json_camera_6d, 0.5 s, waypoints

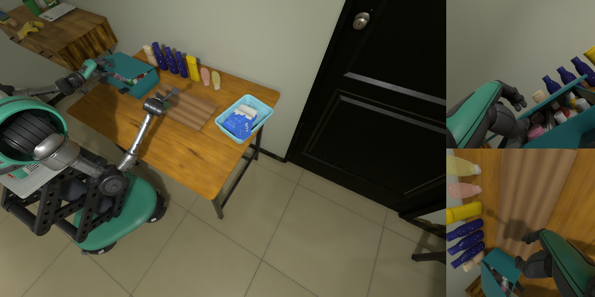R -306 -255 965, -48 -69 54, 35 41 84, 43, tips 18 50 120, 21 107 124, 4 110 125, -10 40 66, -22 39 59. L -599 -415 1077, 46 -22 86, -31 86 39, 19, tips 15 -30 125, 24 -64 125, 7 -64 125, -10 -40 66, -21 -39 60. Base. Camera 1528, -7 -51 -86
{"right": {"position": [-0.306, -0.255, 0.965], "rotation": [0.805, -0.591, -0.045, 0.349, 0.411, 0.842], "gripper": 0.043, "thumb": [0.018, 0.050, 0.120], "index": [0.021, 0.107, 0.124], "middle": [0.004, 0.110, 0.125], "ring": [-0.010, 0.040, 0.066], "little": [-0.022, 0.039, 0.059]}, "left": {"position": [-0.599, -0.415, 1.077], "rotation": [0.832, 0.449, -0.326, -0.314, 0.865, 0.392], "gripper": 0.019, "thumb": [0.015, -0.030, 0.125], "index": [0.024, -0.064, 0.125], "middle": [0.007, -0.064, 0.125], "ring": [-0.010, -0.040, 0.066], "little": [-0.021, -0.039, 0.060]}, "base": [0.000, 0.000, 0.000]}

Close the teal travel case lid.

{"right": {"position": [-0.306, -0.255, 0.965], "rotation": [0.805, -0.591, -0.045, 0.349, 0.411, 0.842], "gripper": 0.043, "thumb": [0.018, 0.050, 0.120], "index": [0.021, 0.109, 0.124], "middle": [0.004, 0.110, 0.125], "ring": [-0.010, 0.040, 0.066], "little": [-0.021, 0.039, 0.059]}, "left": {"position": [-0.601, -0.408, 1.085], "rotation": [0.831, 0.449, -0.328, -0.303, 0.860, 0.410], "gripper": 0.018, "thumb": [0.015, -0.031, 0.124], "index": [0.024, -0.064, 0.125], "middle": [0.007, -0.064, 0.125], "ring": [-0.010, -0.040, 0.066], "little": [-0.021, -0.039, 0.060]}, "base": [0.000, 0.000, 0.000]}
